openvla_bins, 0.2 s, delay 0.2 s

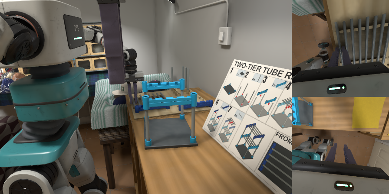R -48 -39 344, 6 95 32, 6 31 -95, 30. L -70 24 1137, 6 95 32, 99 -11 13, 15. Base. Camera 406, -6 -95 -32

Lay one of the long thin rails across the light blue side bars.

128 128 128 128 128 128 59 128 128 128 128 128 128 0 128 128 128
